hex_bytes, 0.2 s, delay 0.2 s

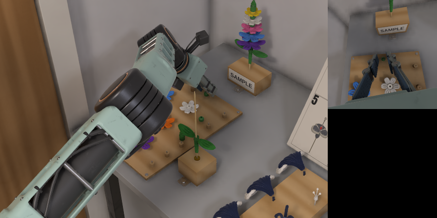R 56 887 1082, 38 81 46, 78 -1 -63, 26. Base. Camera 919, -4 66 75, 100 6 0

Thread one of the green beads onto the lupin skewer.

800800800800800800CF0800800800
